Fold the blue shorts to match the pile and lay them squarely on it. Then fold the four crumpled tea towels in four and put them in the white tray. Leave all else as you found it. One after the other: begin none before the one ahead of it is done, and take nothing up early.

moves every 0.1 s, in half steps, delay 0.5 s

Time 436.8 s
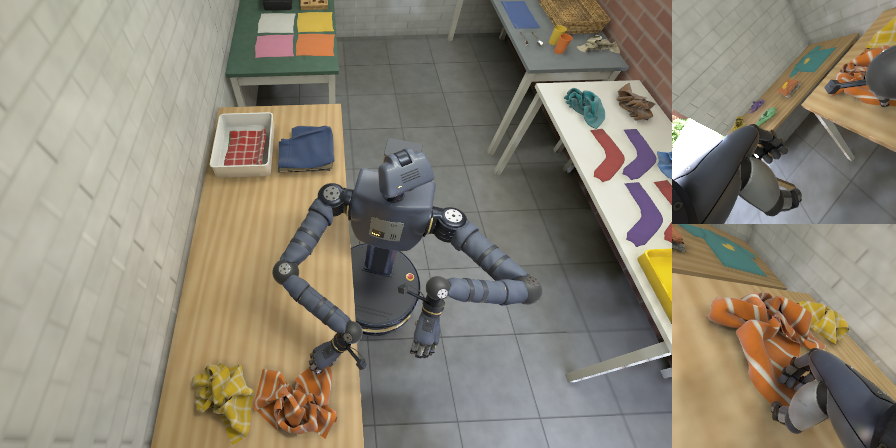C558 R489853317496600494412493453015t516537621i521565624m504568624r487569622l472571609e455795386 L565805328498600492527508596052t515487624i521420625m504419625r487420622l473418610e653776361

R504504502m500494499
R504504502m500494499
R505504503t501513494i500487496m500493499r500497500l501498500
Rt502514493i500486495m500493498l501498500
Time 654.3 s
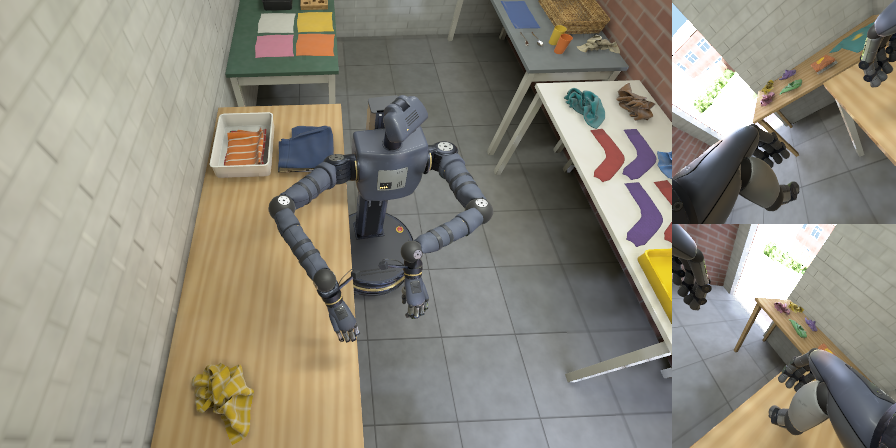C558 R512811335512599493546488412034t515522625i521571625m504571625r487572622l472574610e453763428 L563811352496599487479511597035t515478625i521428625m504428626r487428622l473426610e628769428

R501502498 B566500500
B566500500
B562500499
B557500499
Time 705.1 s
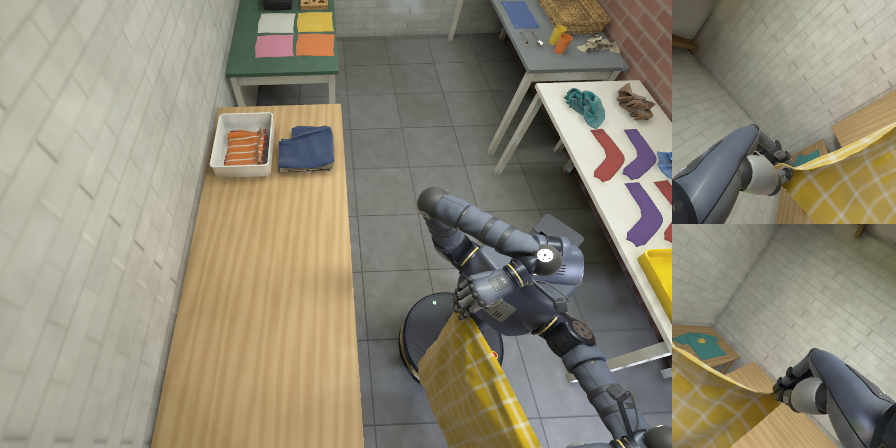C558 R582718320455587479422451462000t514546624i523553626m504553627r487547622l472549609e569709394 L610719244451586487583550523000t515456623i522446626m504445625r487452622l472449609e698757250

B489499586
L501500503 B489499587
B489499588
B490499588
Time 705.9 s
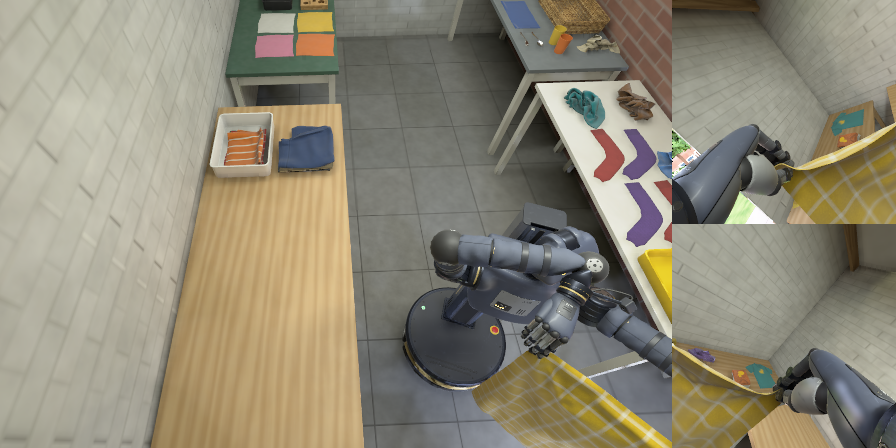C558 R627718299473587459453451427000t514546624i523552626m504553627r487547622l472549609e577709357 L690719248465586464560550562000t515456623i522446626m504445625r487452622l472449609e760758296

B490499581
B491499580
B491499577
B491499574
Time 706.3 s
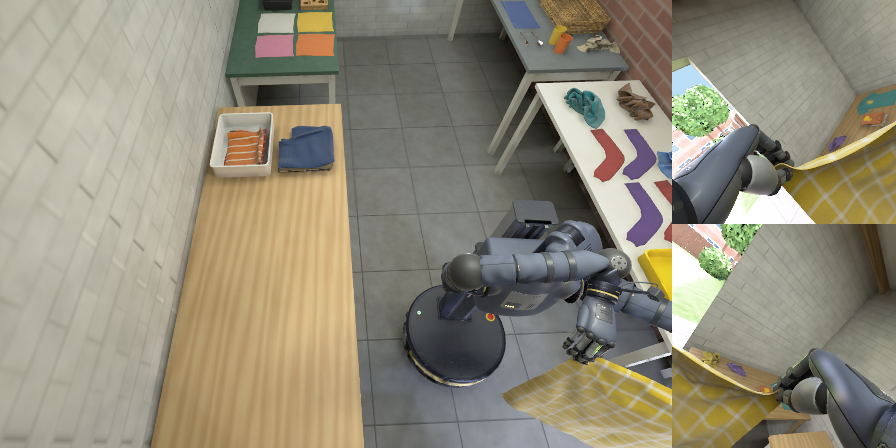C558 R651718298484587453473451417000t514546624i523552626m504553627r487547622l472549609e587709341 L725719265475586456542550576000t515456623i522446626m504445625r487452622l472449609e780758329

L497498501 B491499571
B491499568
B492499564
B493499560
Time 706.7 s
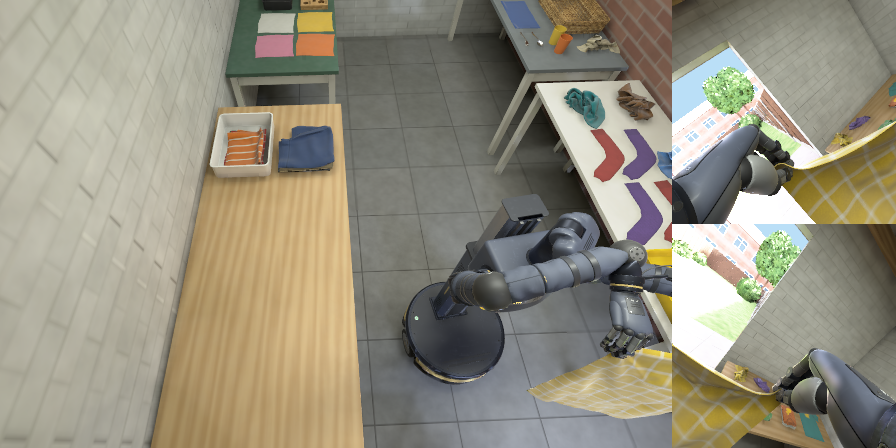C558 R671718302495587451491451414000t513545624i523552626m504553627r487547622l472549609e601709330 L750719285485586452525550583000t515456623i522446626m504445625r487452622l472449609e791758363

B493499557
L499500497 B494499553
B494499548
B495499543
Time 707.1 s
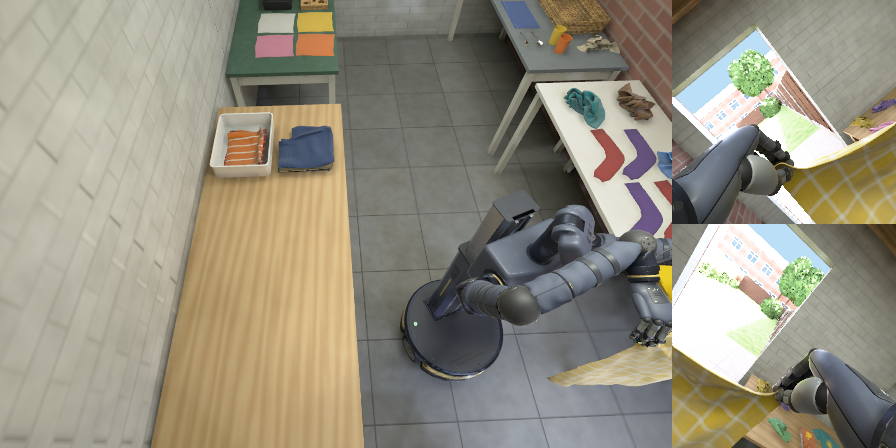C558 R690718311506587451511451414000t513545624i523552626m504553627r487547622l472549609e614709323 L771718313497586450505551586000t515456623i522446626m504445625r487452622l472449609e793757394

B495499538
B496499533
R498500499 L499500497 B497499528
B498499523
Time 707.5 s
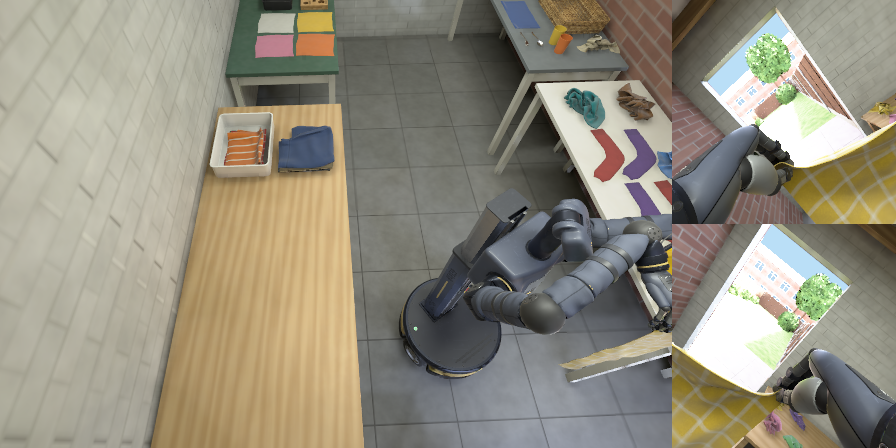C558 R701718319513587452524451416000t513545624i523552626m503553627r487547622l472549609e625709319 L781718332504586450493551586000t515456623i522446626m504445625r487452622l472449609e791757418

L499500497 B498499519
R499500497 B498499513
L498500499 B499499507
B499499503
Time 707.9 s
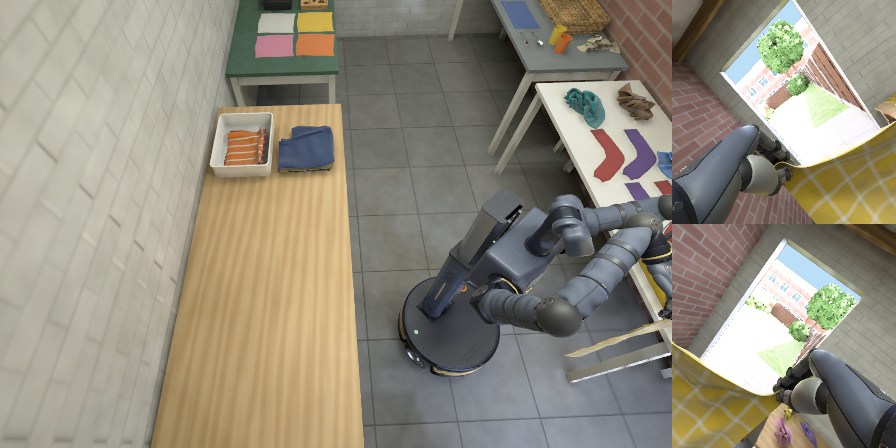C558 R709718326519587454533451420000t513545624i523552626m503553627r487547622l472549609e633709317 L787718349510586450483551585000t515456623i522446626m504445625r487452622l472449609e787757433

R499500497500502500500 B494499501
R498500499 B485499500
B475499497
B466500494
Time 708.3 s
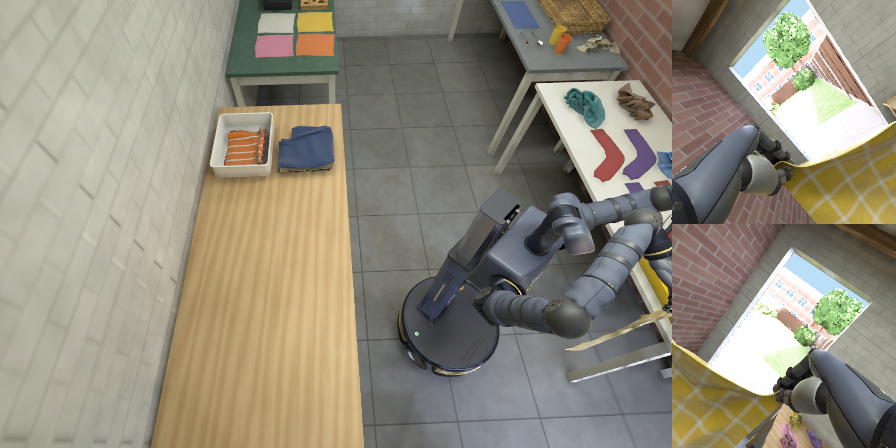C558 R712718329520587455537451421000t513545624i523552626m503553627r487547622l472549609e635709317 L788719355512586451479550584000t515456623i522446626m504445625r487452622l472449609e786757439

L490494506 B458500491
B450500492
B444501493
B439501493
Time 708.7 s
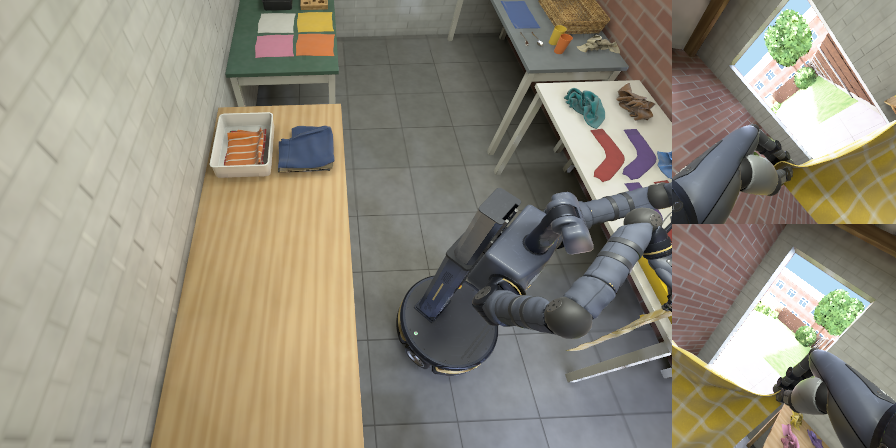C558 R711719331520587455537451421000t513545624i523552626m503553627r487547622l472549609e633709321 L787719358513587452478550584000t515456623i522446626m504445625r487452622l472449609e781757445

B435501495
B431501496
B429501497
B429501497
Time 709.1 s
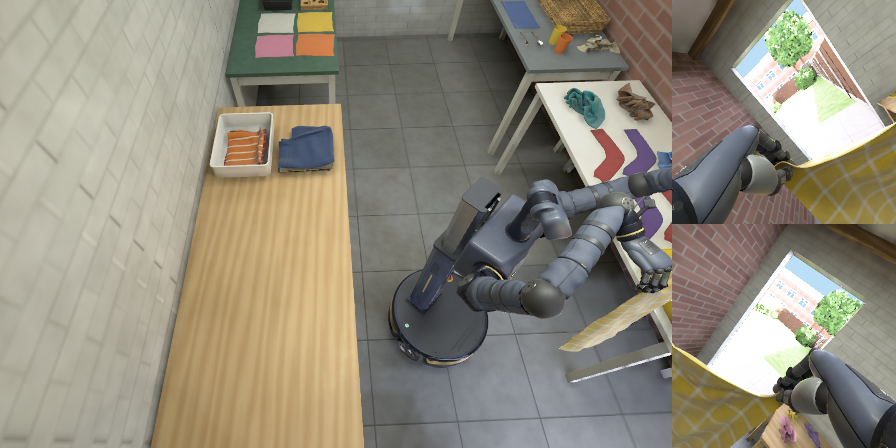C558 R694718347520587455537451421000t513545624i523552626m503553627r487547622l472549609e618709336 L770719374513586451478550584000t515456623i522446626m504445625r487452622l472449609e766757459

B431501498
B433501499
B436501500
B440501500
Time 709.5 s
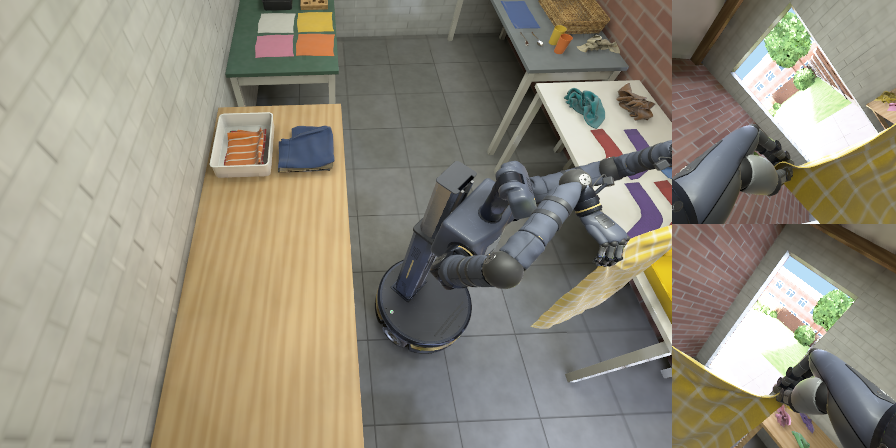C558 R675718365520587455536451421000t513545624i523552626m503553627r487547622l472549609e597709356 L752719392512586451479550584000t515456623i522446626m504445625r487452622l472449609e746757479

B446501500
B453501501
B461501502
B469501502
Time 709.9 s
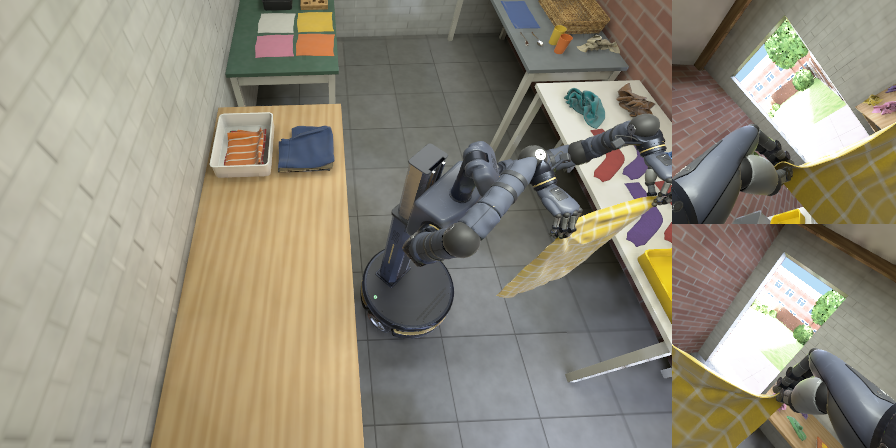C558 R654718386520587455536450421000t513545624i523552626m503553627r487547622l472549609e576709377 L731718412512586451479550584000t515456623i522446626m504445625r487452622l472449609e726757499

B478501502
B487501503
hold
hold
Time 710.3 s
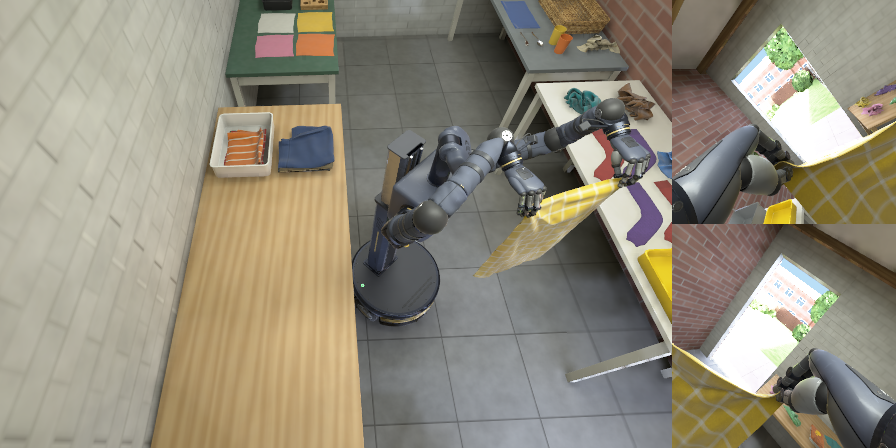C558 R638718402520587455536450421000t513545624i523552626m503553627r487547622l472549609e561709391 L715718428512586451479551584000t515456623i522446626m504445625r487452622l472449609e711757513

B500501500
B498501499
B496501499
B495501500
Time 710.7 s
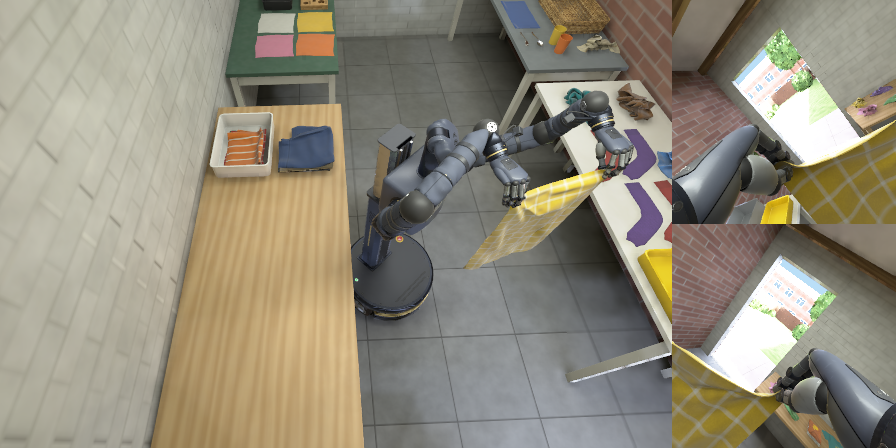C558 R632718408521587455536450421000t513545624i523552626m503553627r487547622l472549609e557709396 L709718435513586451479551584000t515456623i522446626m504445625r487452622l472449609e706757518

B495501500
B494501500
B493501501
B492501501
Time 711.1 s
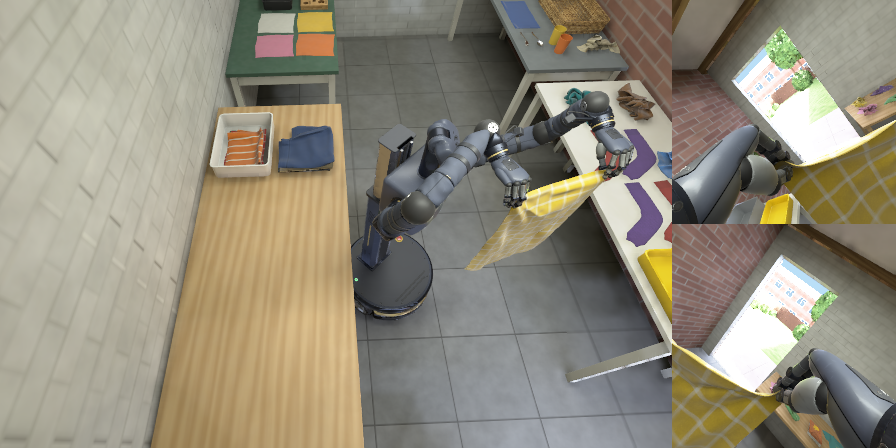C558 R633718408520587455536451421000t513545624i523552626m503553627r487547622l472549609e556709397 L709719434512586451479550584000t515456623i522446626m504445625r487452622l472449609e706757519

B492501501
B491501501
B491501502
B490501502
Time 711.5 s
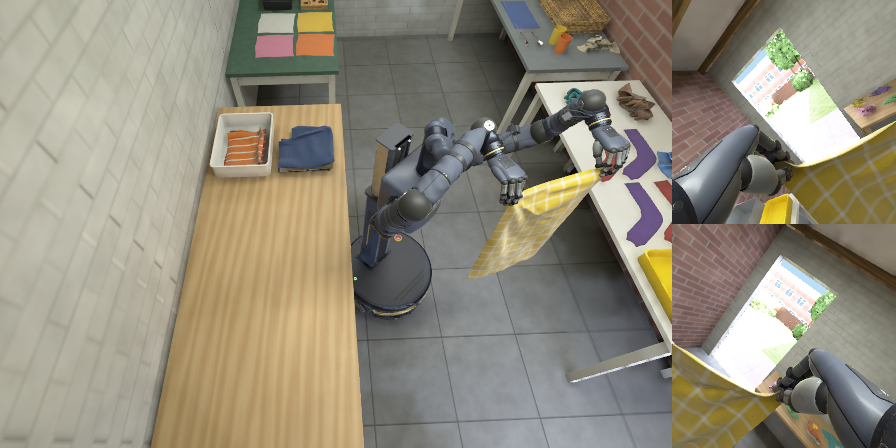C558 R631718410520587455536451421000t513545624i523552626m503553627r487547622l472549609e554709398 L707719436512586451479550584000t515456623i522446626m504445625r487452622l472449609e704757520

B490501501
B489501501
B489501501
B489501502
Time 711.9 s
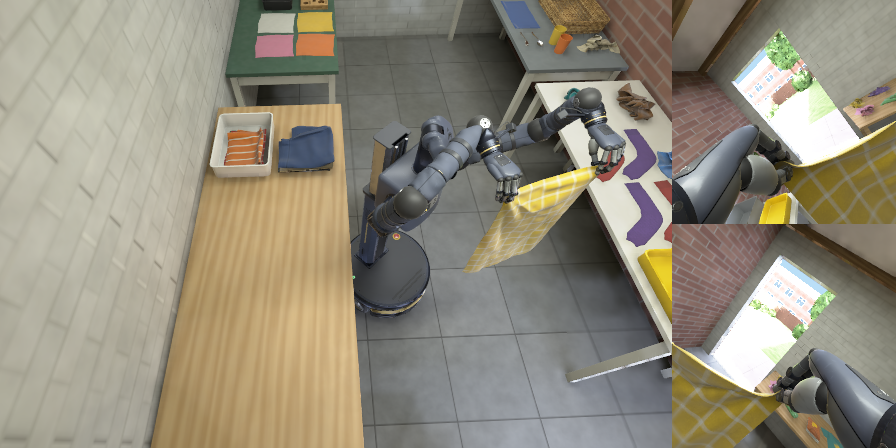C558 R628718412520587455536451421000t513545624i523552626m503553627r487547622l472549609e552709401 L705719438512586451479550584000t515456623i522446626m504445625r487452622l472449609e701757523

B489501502
B489501502
B489501502
B490501502
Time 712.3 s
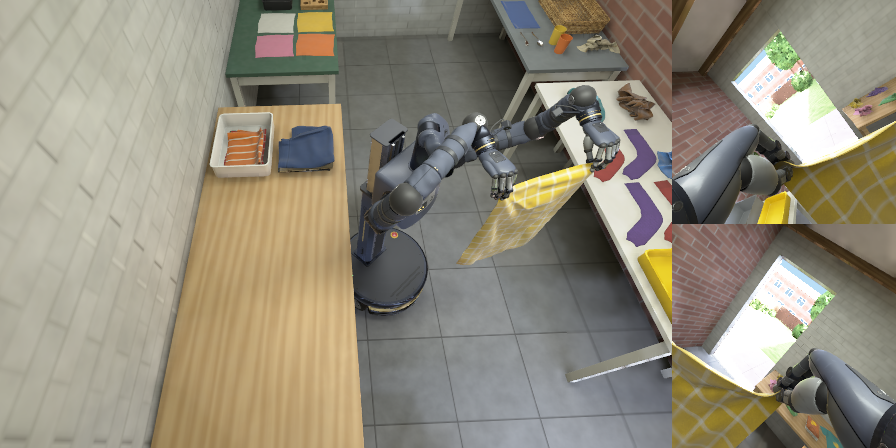C558 R625718416520587455536451421000t513545624i523552626m503553627r487547622l472549609e548709404 L702719441512586451479550584000t515456623i522446626m504445625r487452622l472449609e698757526

B490501502
B490501502
B490501502
B491501502
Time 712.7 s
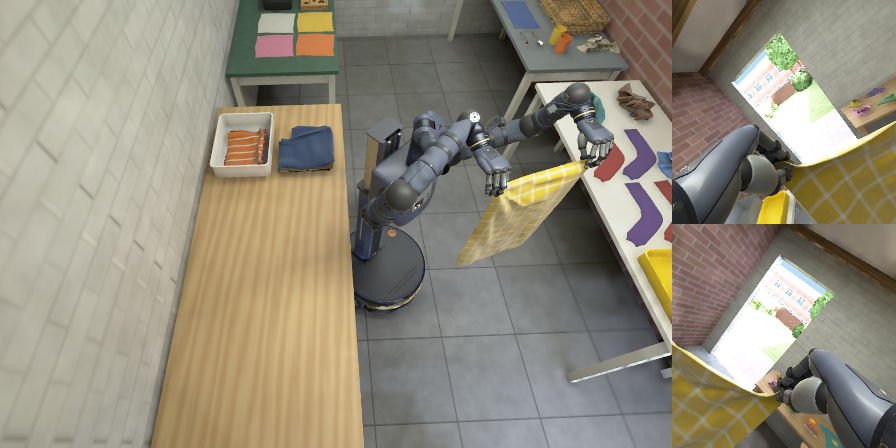C558 R622718419520587455536451421000t513545624i523552626m503553627r487547622l472549609e545709408 L698719445512586451479550584000t515456623i522446626m504445625r487452622l472449609e695757529

B492501502
B492501502
B493501502
B494501502
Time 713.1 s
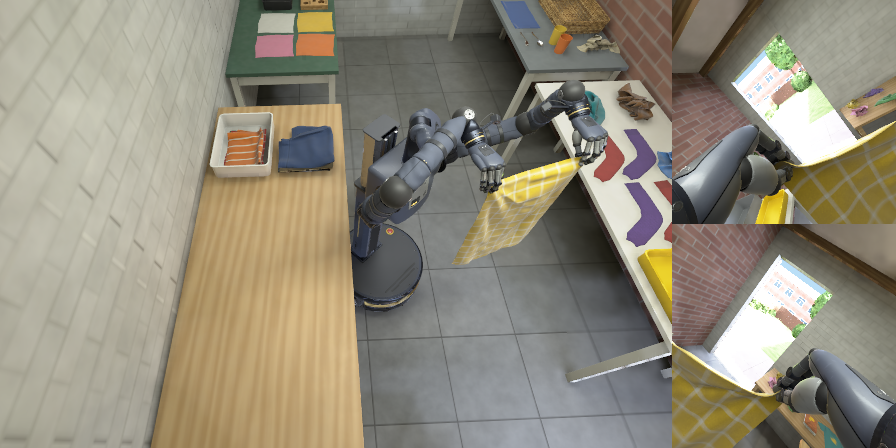C558 R618718422520587455536451421000t513545624i523552626m503553627r487547622l472549609e542709411 L695719448512586451479550584000t515456623i522446626m504445625r487452622l472449609e692757532

B495501501
B495501501
B496501500
hold
